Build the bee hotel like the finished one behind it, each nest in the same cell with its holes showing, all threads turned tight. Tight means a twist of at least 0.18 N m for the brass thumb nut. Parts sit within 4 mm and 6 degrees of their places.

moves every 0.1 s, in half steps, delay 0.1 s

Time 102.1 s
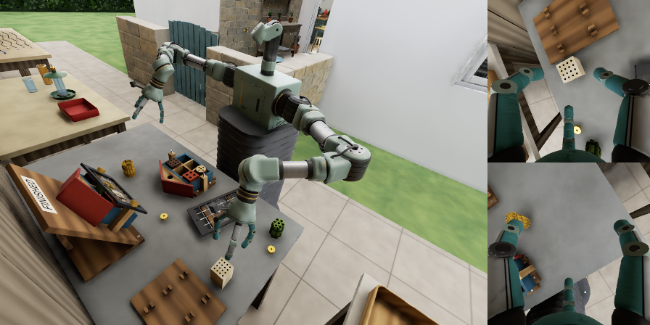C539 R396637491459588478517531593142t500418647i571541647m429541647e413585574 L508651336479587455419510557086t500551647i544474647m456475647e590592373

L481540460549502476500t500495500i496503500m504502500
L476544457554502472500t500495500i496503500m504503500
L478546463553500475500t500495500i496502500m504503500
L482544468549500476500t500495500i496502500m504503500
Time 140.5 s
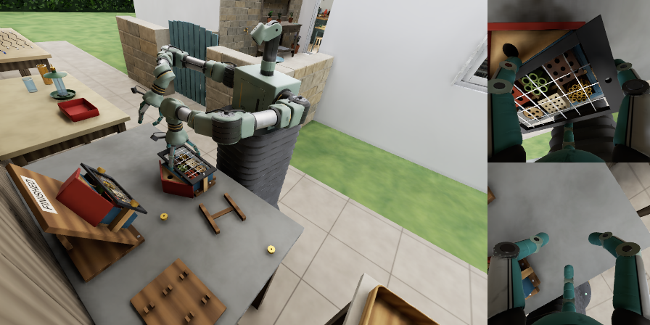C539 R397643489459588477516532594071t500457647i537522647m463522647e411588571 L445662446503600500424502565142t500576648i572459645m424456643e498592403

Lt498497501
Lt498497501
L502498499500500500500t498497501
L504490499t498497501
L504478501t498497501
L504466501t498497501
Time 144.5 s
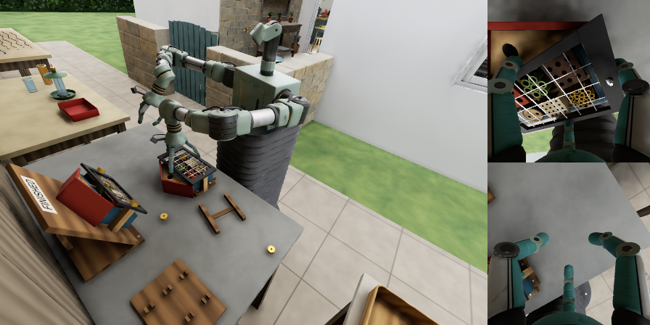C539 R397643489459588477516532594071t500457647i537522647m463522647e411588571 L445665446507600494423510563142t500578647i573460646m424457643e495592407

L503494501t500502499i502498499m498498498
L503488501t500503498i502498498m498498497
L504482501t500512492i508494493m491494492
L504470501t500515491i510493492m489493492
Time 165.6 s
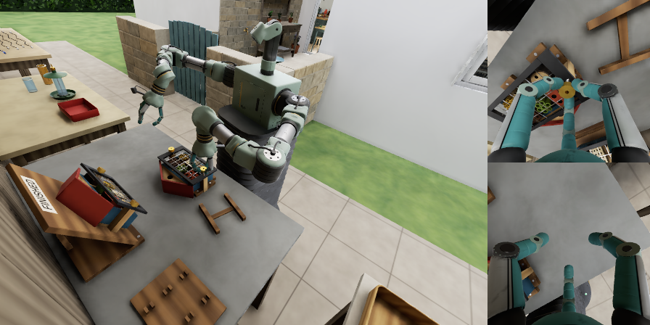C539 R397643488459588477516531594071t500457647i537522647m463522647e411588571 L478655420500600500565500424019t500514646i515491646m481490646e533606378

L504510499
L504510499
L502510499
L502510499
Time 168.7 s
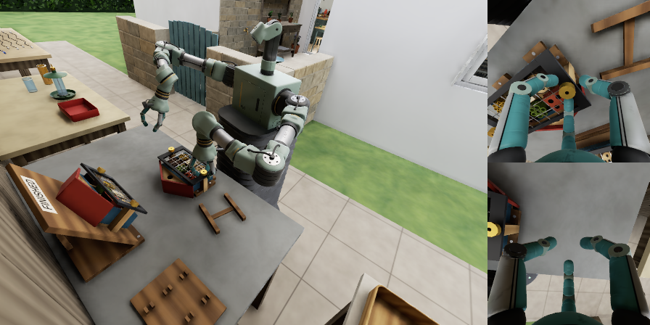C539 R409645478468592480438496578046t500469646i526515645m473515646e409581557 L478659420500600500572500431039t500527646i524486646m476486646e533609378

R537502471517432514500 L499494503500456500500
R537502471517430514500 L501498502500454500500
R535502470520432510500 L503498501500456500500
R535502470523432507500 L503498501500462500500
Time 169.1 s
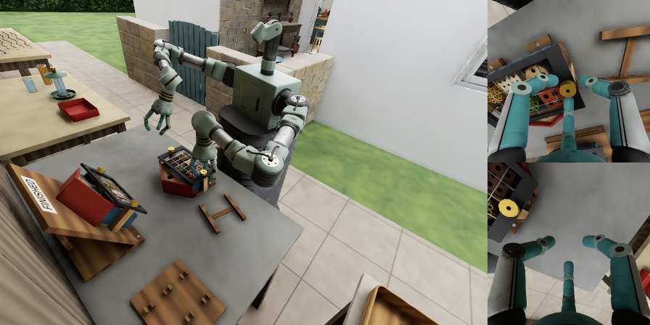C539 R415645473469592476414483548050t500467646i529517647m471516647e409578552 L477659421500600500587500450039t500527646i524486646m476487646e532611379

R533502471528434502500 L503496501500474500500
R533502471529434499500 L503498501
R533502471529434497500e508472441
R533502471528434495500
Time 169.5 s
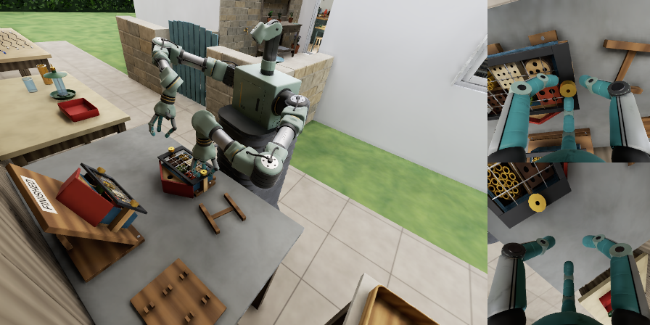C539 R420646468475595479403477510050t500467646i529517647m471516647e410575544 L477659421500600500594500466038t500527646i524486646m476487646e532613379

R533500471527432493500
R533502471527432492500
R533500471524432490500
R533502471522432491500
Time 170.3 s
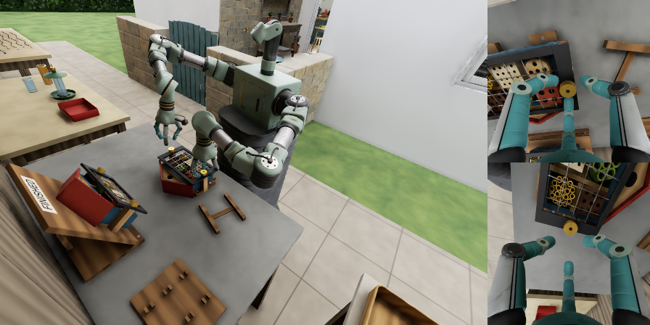C539 R431648459494600495424492435050t500467646i529517647m471516647e413569526 L477659421500600500594500466038t500527646i524486646m476487646e532613379

R523502480508452491500
R514500491503472497500
hold
hold
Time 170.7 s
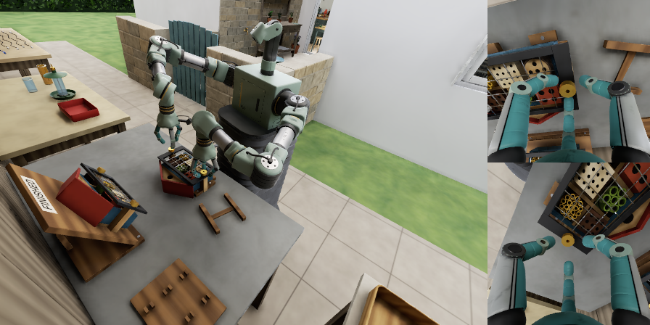C539 R435649455500600500447500415050t500467646i529517647m471516647e415569520 L477659420500600500594500466038t500527646i524486646m476487646e532613379

hold
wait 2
R501498502
R499498504 L501498502
hold
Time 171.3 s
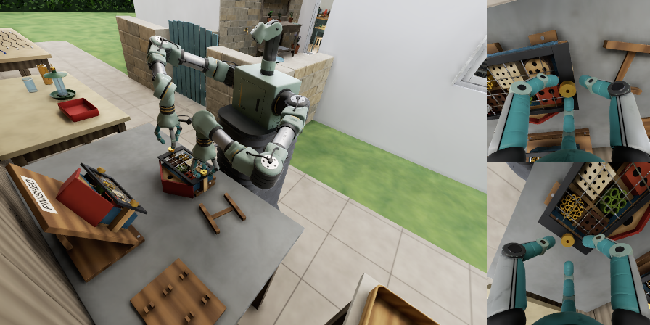C539 R435649455500600499449499414050t500467646i529517647m471516647e415569520 L477659421500600500594500466038t500527646i524486646m476487646e532613379

hold
hold
hold
R503520501t500503500i496498500m504498500
R501540502t500504500i495497500
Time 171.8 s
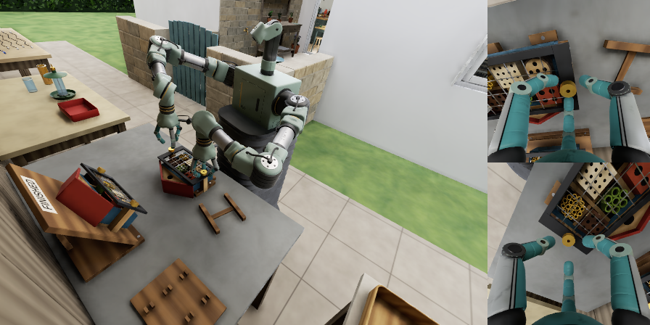C539 R435649456500600499448499414050t500467646i529516647m471516647e415569520 L477659421500600500594500466038t500527646i524486646m476487646e532613379

R501556502t500504500m504498500
R501552502t500504500i496497500m504498500
R502536499500500500500t500502500i499500500m501499500
R503518501t500504499i494497498m506497498
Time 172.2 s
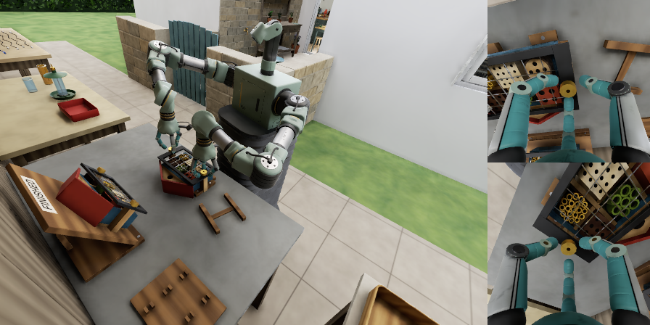C539 R434657456500600499448499414038t500473646i523513647m476514647e414574519 L477659421500600500594500466038t500527646i524486646m476487646e532613379

Rt500502500i499499500m502499500
Rt500504499i494496498m506497498
Rt500500501i501501501m499500501
hold
R501498502500502500500t500506501i498499501m502499501 L501498502500502500500t500492500i493504500m507504500
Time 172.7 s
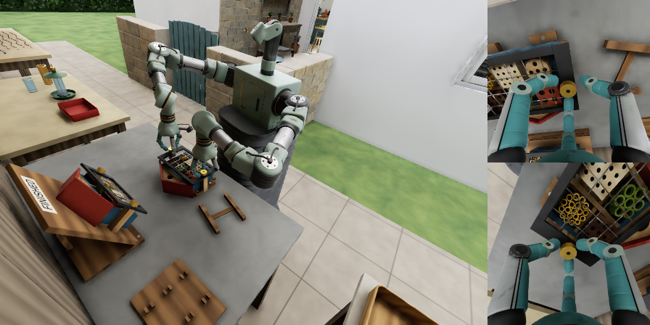C539 R434659456500600500448500414031t500476646i520511646m480512646e414575519 L477659421500600500594500466038t500527646i524486646m476487646e532613379

R501498502500506500500t500505500 L501498502500506500500t500488500i490506500m510505500
R501498502500514500500t500505500i496497500m504498500 L501498502500512500500t500494500i495503500m505503500
R501498502500524500500t500505500i496497500m504497500 L501498502500522500500t500495498i493504497m507504497
R501496502500548500500t500501500i498499500m504498500 L501498502500548500500t500491495i488507493m514508493
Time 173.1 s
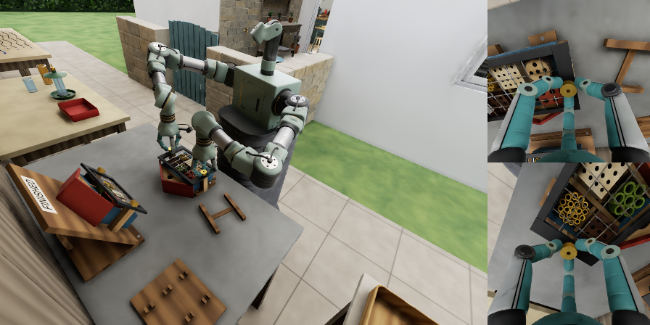C539 R434659456500600500445500417024t500480647i518510647m482510647e413575519 L477659421500600500593500463024t500519647i517490647m482490647e532613379

R501498502500584500500t500504498i495498498m504498498 L501496502500586500500t500488494i485509491m517509491
R503498501500614500500t500511494i485493492m512492493 L501496502501620502500
R503498501500632500500t500515492i481490489m515489490 L501496502501638502500m516507491
R503496501500638500500t500514493i483490490 L503496501501644502500
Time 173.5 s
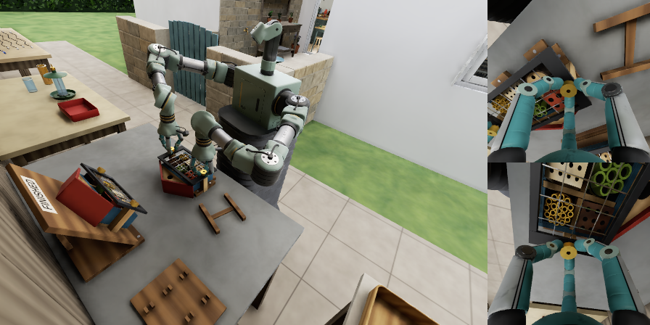C539 R434659456500600500409500459020t500482646i515509646m485510646e413578519 L477659421500600500557500418020t500518646i516491645m483492646e532607378

R503496501500640500500i484490491 L503494503500646500500m516506492
R503496501500640500500 L503494503500646500500
R503496501500640500500 L503494503500646500500t500489494i485509491m517507491
R503496501500640500500 L503496503500646500500t500487493i483510490m519508489
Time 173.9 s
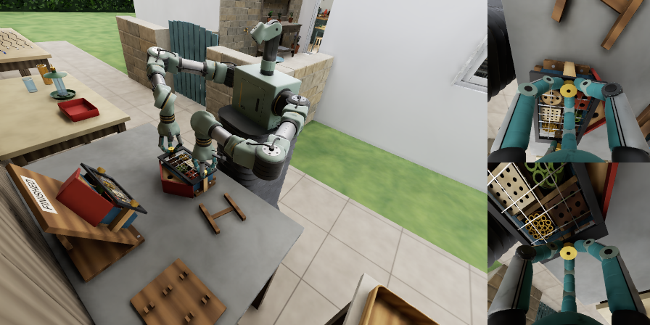C539 R434659456500600500403500526020t500482646i515509646m485510646e412580519 L477659421500600500489500401020t500518646i516491645m483492646e532602378

R503496501498642501500 L503494503501646502500t500485492i481511488m521509487
R503494501498642501500 L503494503501646502500t500484492i480512488m523509487
R503494501500642500500i485490491m514488491 L503494501501646502500i480512487m522509487
R503496501500640500500t500514493i484489490 L503494501498648501500
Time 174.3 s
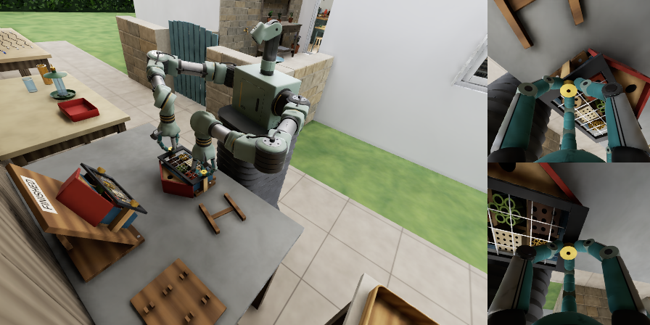C539 R434659456500600500450500587020t500482646i515509646m485510646e411584520 L477659421500600501420500440020t500518645i516492645m484492645e532595378

R503496501500640500500t500514494i485489491 L503494501498648501500
R503494501500640500500t500514493i484489490m515487490 L503494501500646500500
R503494501500640500500t500514494i485489491m513488491 L503494501500646500500t500486493i481510489m520508489
R502496499500640500500i485490491 L503494501500646500500t500484491i479511487m522509487
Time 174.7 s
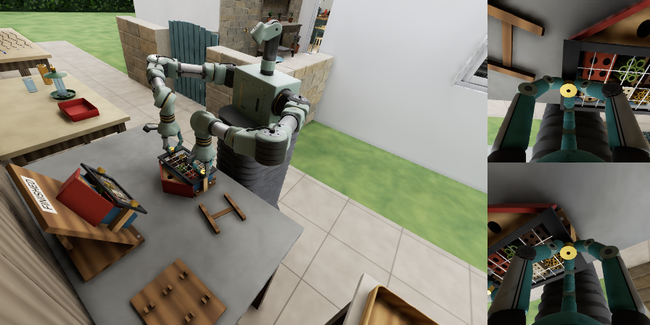C539 R434659456500600500526500597020t500482646i515509646m485510646e410588521 L477659421500600500402500518020t500518645i516492645m484492645e532589378

R502494499500642500500 L503494501500646500500
R503496501500642500500 L503494501500646500500t500484492
R503494501500642500500t500515493i484489491m514487491 L504494501500646500500
R503496501502640499500t500514493i485489491m513488491 L504494501501648502500t500490495i486508492m516506492
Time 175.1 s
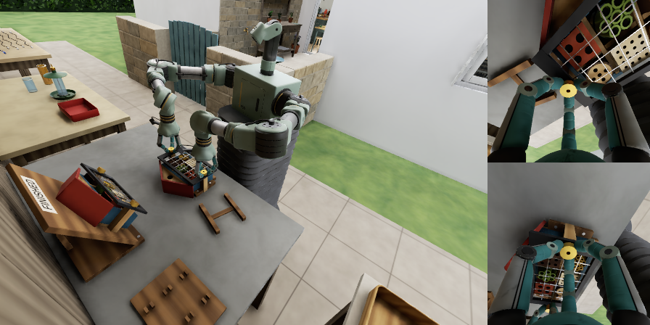C539 R434659456500600499587500549020t500482646i515509646m485510646e410593522 L477659421500600500446500584020t500517645i516491645m484492645e531584379

R503496501502640499500 L503494501501648502500t500488494i484509491m517507491
R501496502502640499500 L503494501500646500500t500486493i481511489m520508489
R501494502500640500500 L503494501500646500500t500484492i479512487m522509487
R501494502500640500500 L503494501500646500500t500487494i482510490m519508490
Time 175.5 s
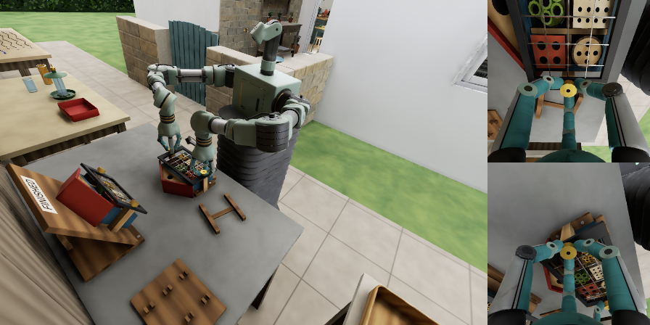C539 R434659455500600500596500473020t500482646i515509646m485509646e410598522 L477659421500600500525500597020t500518645i516492645m484491645e531579380

R501494502500640500500 L503494501500646500500t500489495i484508492m516506492
R503494501500642500500m513487491 L503494501500646500500t500487494i482510490m518508490
R503494501500642500500t500516492i483487489m515486489 L503494501500648500500t500489494i484509491m516507491
R503494503500618500500t500514493i485488491m513487491 L501494502500622500500t500489495
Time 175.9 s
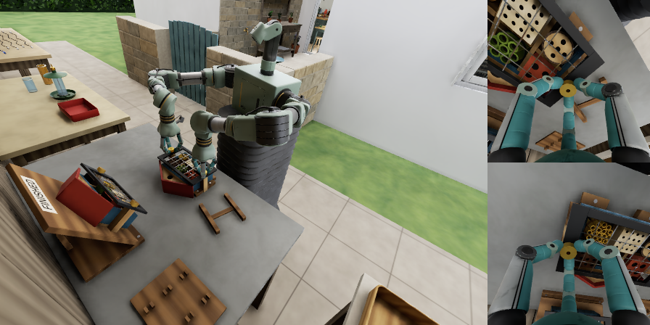C539 R434659455500600500549500413020t500482646i515509646m485509646e410604521 L477659421500600500588500548020t500517645i517491646m484491645e530575382

R503494503500574500500i486489491 L501494502500580500500t500490495i485508492m515506492
R503494503500534500500
hold
hold
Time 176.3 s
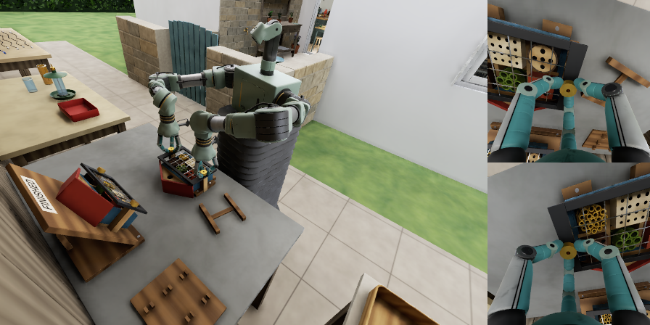C539 R434659455500600500508500400020t500482646i516509646m485509646e411608521 L477659421500600501600500505020t500518645i516491646m484491646e530573382

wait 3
L503492503
R503492503 L503490503
hold
Lt500489495i484509491m516507491
Lt500487493i481510489m519508489
Lt500485492i479511487m521510487
R503492503t500517492i484487490m515486490 Lt500484492i478512487m522510487
Rt500513494i487490492m513489492 Lt500488495i483509491m517508491
R503492503500496500500t500505498i495496498m504496498 L503492503498496501500t500496498i494503497m506503497
R503492503500492500500t500499500i501500500m499500500 L503492503498490501500t500501500i501500500m499500500
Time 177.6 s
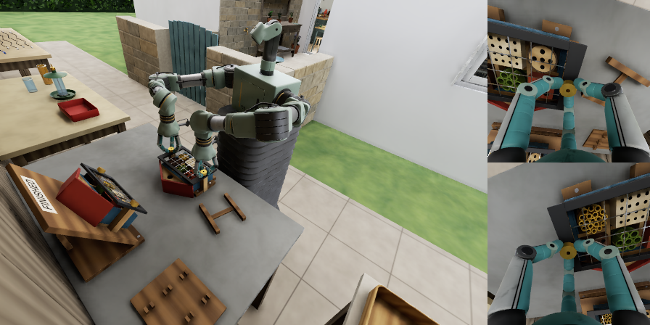C539 R434659456500600500508500400020t500481647i515509646m485509646e411608521 L477659421500600501600500505020t500517646i516491646m484491646e530573382

R503494503500482500500t500498500i502501500m498501500 L501492504500482500500t500502500i502499500m498499500
R503494503500468500500t500497499i503501499m498501499 L501494504500468500500t500503500i503499500m498498500
R501498502500432500500t500496499i504502499m497502499 L501498502500432500500t500504500i503498500m497498500
R500498500500396500500t500494500i506503500m494503500 L502500499500398500500t500506500i505497500m495497500
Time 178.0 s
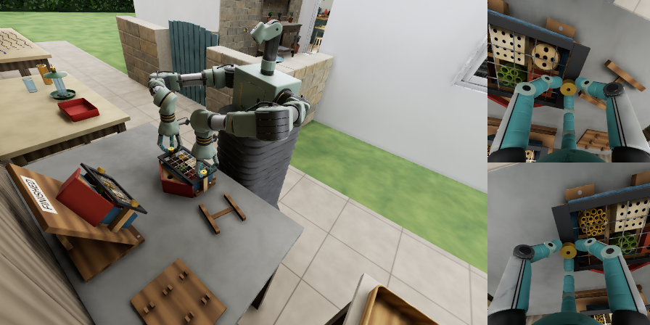C539 R435658456500600500525500403028t500478646i519510646m481511646e410607521 L477658421500600500598500522028t500521646i520490646m481489646e530573382

R500498500500368500500 L502500499500370500500i504497500
R503498501500358500500i503502501 L504500499500360500500t500504500
R503498501498354501500m499501500 L503498501500356500500
R503496501498354501500t500499500i501501500 L503498501500354500500
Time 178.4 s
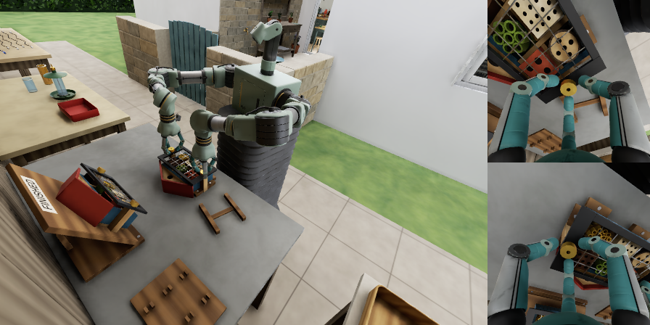C539 R434658456500600500579500438038t500473646i523513646m476514646e410602521 L477658421500600500565500576037t500527646i523487646m477487646e530576381

R503498501498352501500 L503498503500354500500
R503496501500352500500 L503498501500354500500
R503498501500352500500 L503498501500356500500
R501496502500354500500 L501496502500356500500
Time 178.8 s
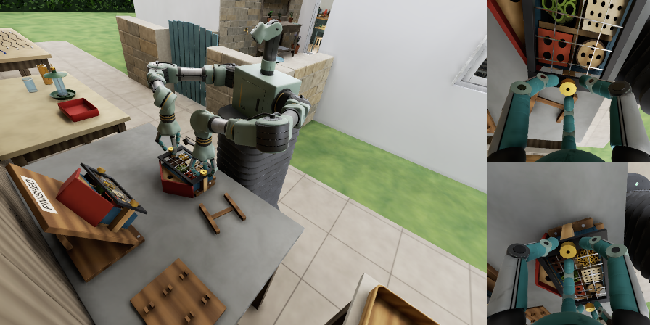C539 R435658456500600500599500517039t500473646i524514646m476514646e410596522 L477658421500600501489500599038t500527646i523487646m476487646e531580380

R501498502500354500500 L503498501500354500500
R501496502498354501500 L503496501500354500500
R503498501498352501500 L503498501500354500500
R503496501498352501500 L501498502500356500500
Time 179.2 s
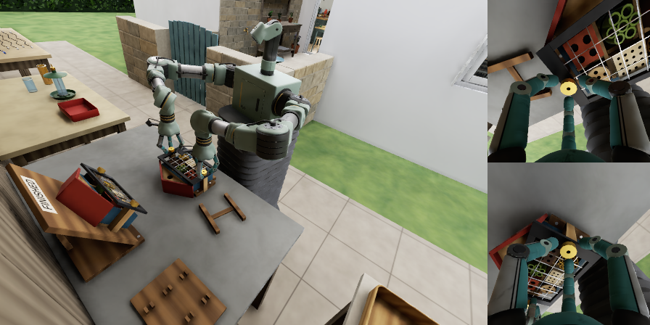C539 R434658456500600500555500583039t500473646i524514646m476514646e410590521 L477658421500600501420500560038t500527646i524487646m476487646e532585379

R503498501500352500500 L501498502500356500500
R503498501500354500500 L501498502500354500500
R501498502500354500500 L503498501499354498500
R503496501500354500500 L503498501499354498500
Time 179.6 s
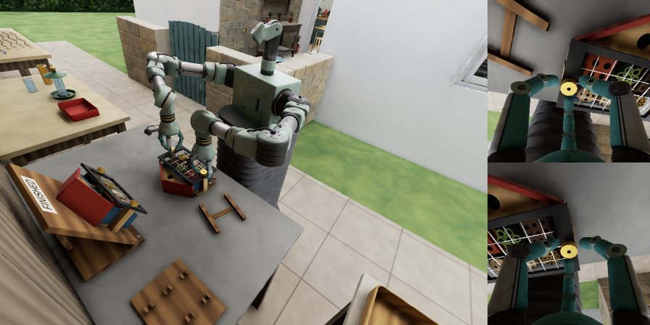C539 R435658456500600500476500597039t500473646i524514646m476514646e411585521 L477658421500600501401500483038t500527646i524487646m476487646e532590378

R501496502500352500500 L503498501499356498500
R503496501500352500500 L503498501500356500500
R503498501498352501500 L503498501500354500500
R503498501498352501500 L503498501500354500500
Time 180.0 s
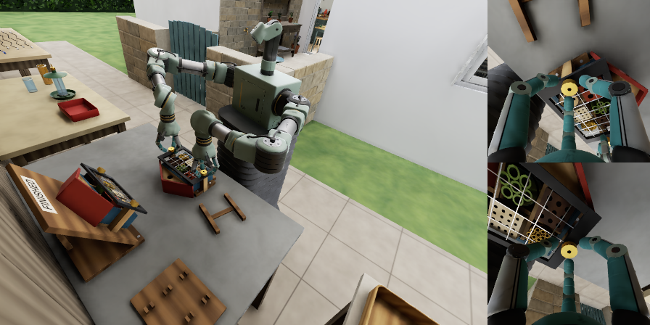C539 R434658456500600500412500548039t500473646i524514646m476514646e412581520 L477658421500600500444500417038t500527646i524487646m476487646e532596378

R501498502500352500500 L501498502500354500500
R501496502500352500500 L501498502500356500500
R501498502500354500500 L501498502500356500500
R503498501500354500500 L503498501499356498500
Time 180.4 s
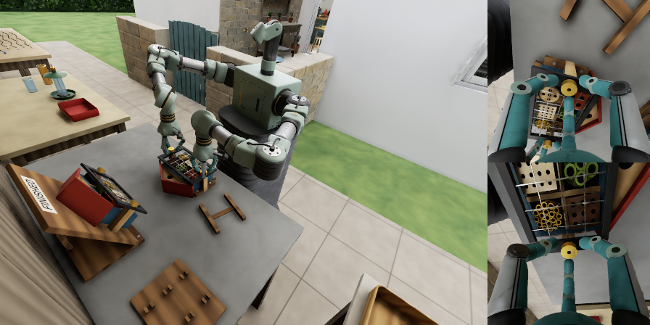C539 R434658456500600500405500467039t500473646i524514646m476514646e413578519 L477658421500600500523501403038t500527646i524487646m476487646e533602378

R503498501500354500500 L503498501499354498500
R503498501500360500500 L503496501500362500500
R501496502500398500500 L503498501500400500500
R501496502500442500500 L503498503500444500500
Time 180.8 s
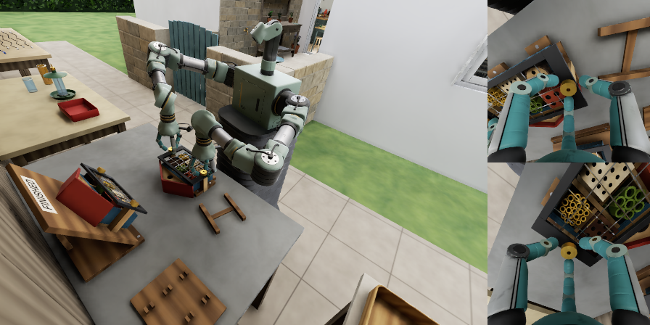C539 R434658456500600500458500409039t500473646i524514646m476514646e414575519 L477658421500600500586500448038t500527646i524487646m476487646e532609379

hold
R503498501 L501498502
hold
hold
hold
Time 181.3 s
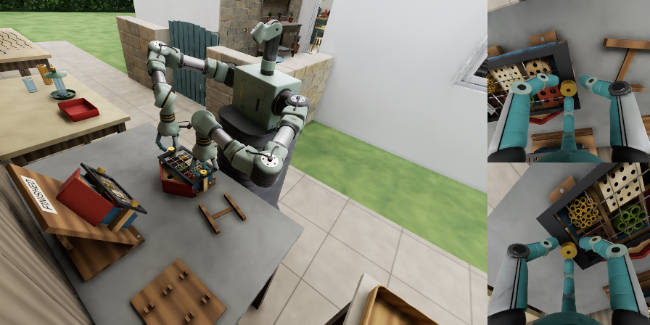C539 R434658456500600500473500404039t500473646i524514646m476514646e414574518 L477658421500600500593500462038t500527646i524487646m476487646e532611379

hold
R502500499 L503500501
hold
hold
R501500502
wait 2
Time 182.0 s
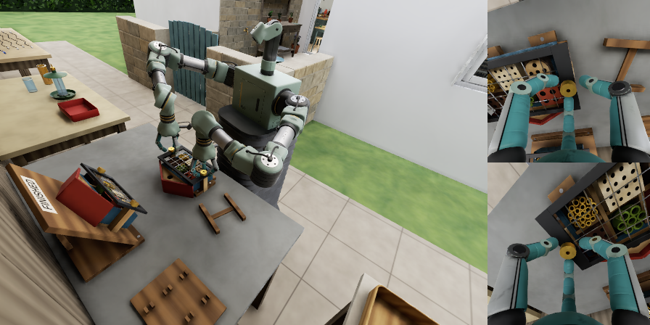C539 R434659455500600500473500404039t500473646i524514646m476514646e414574518 L477659421500600500593500462038t500527646i524487646m476487646e532611379

hold
R501496504500504500500t500508500i493496500m506496500 L500498500500504500500t500493500i493503500m507504500
R501496504500510500500t500512500i490494500m510494500 L500498500498510501500t500490500i490505500m510506500
R501496504500520500500 L500496500498518501500t500490500
R501498502498534501500t500504498i494496497m506496497 L501496502498534501500t500497499i495503498m506503498
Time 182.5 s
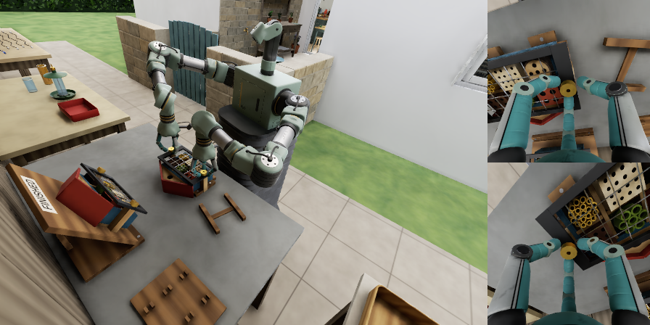C539 R434659456500600500471500404027t500479647i519511647m481511647e414574518 L477659421500600500592500461027t500521646i519489646m481489647e532611379

R503498501498568501500t500509494i487493492m512493492 L501498502500568500500t500493496i488507493m512506493
R503498501500604500500t500516491i479489486m519488487 L501498502500604500500t500489494i484510490m516508490
R503496501500630500500t500512494i484493491m513491492 L500496500500630500500i486509492
R501494502500642500500t500511495i485494492 L503496501500640500500m515507492
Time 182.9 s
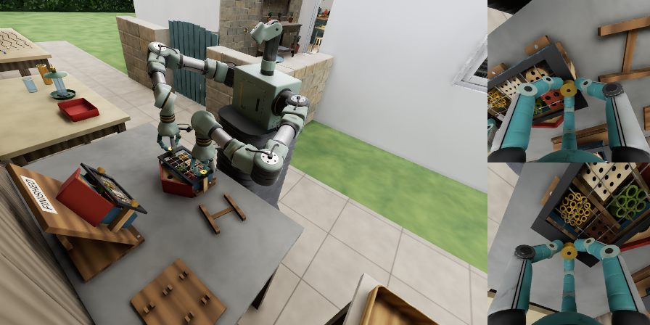C539 R434659456500600500443500418020t500482645i516508645m485509645e413576519 L477659421500600500575500434021t500518645i516491646m484492646e532608379

R501494502500646500500 L503494501500644500500
R501496502500648500500 L503494501500644500500t500489495i485509491m516508491
R501496502500648500500 L503494501500646500500t500490495i486508492m515507492
R501496502500648500500t500513494i482493491m515490492 L503496501500646500500
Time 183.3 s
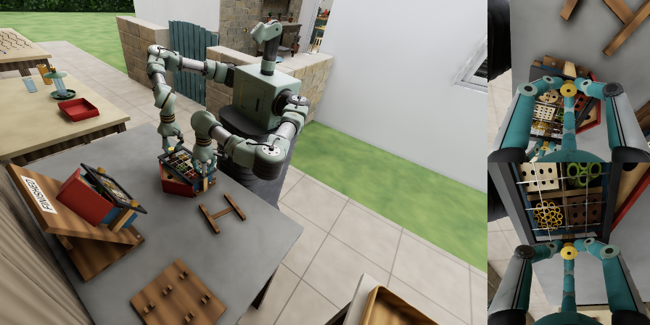C539 R434659456500600500401500484020t500482646i516508645m485509645e412579520 L477659421500600500505500400020t500518645i516491646m484492646e532601378

R501494502500648500500t500515493i480492489m517489490 L503494501500646500500
R501494502500648500500t500517491i478491487m519487488 L503494501500646500500i485509492m516508491
R501494502500648500500 L503494501500646500500t500488494i483510490m519509489
R503494503500648500500 L503494501500646500500t500486492i481511488m521510487
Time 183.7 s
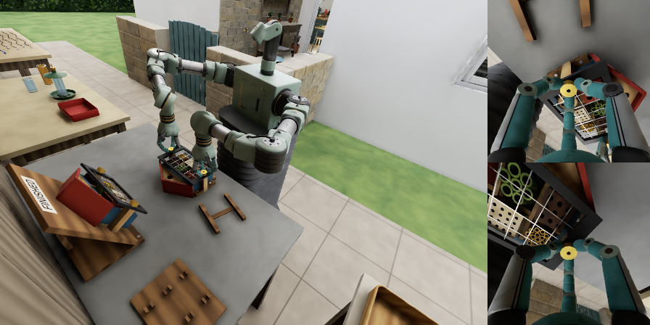C539 R434659456500600500422500562020t500482646i516508645m484509645e412582520 L477659421500600500431500428020t500518645i516491645m484492646e532595378

R503494503500648500500 L503494501498646501500t500485492i480512487m522511486
R503494503500648500500 L503494501498646501500
R503494503500648500500 L503494501498646501500i481512488m522510486
R503494503500648500500 L503494501500646500500
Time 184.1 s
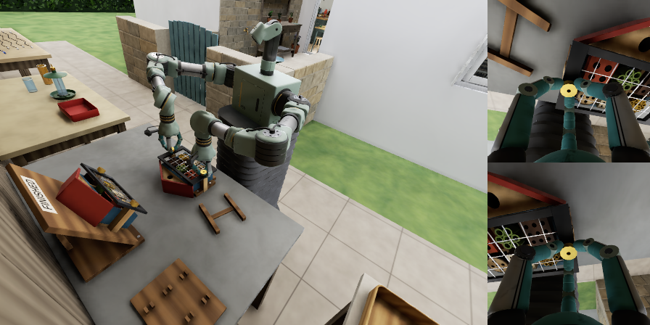C539 R434659456500600500493500600020t500482645i516508645m484509645e411587521 L477659421500600500400500501020t500518645i515491645m484492646e532589378

R503494503500648500500 L503494501500646500500t500487493i483510490m520509488
R503494501500648500500 L503494501500646500500t500485492i481511488m522510487
R503494501500648500500 L503494501500646500500
R503494501500648500500 L503494501500646500500
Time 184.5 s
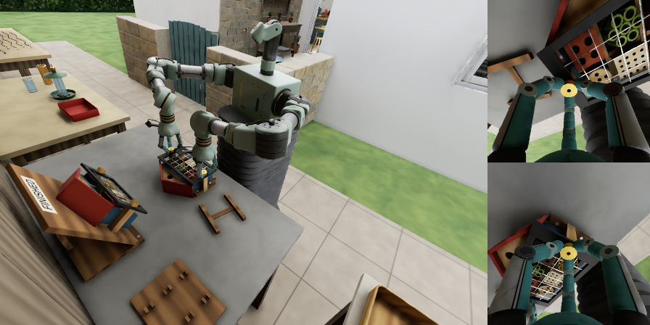C539 R434659456500600499576500565020t500482645i515508645m484509645e410593522 L477659421500600500441500581020t500518645i515492645m484492645e531582380

R503494501500648500500 L503494501500646500500t500487494i483509491m519508490
R503494501500648500500 L503494501500646500500t500489495i486507492m516507491
R503494501500648500500 L503494501500646500500t500487494i483508491m518508490
R503494501500648500500 L503494501500646500500t500490495i487507493m515506492
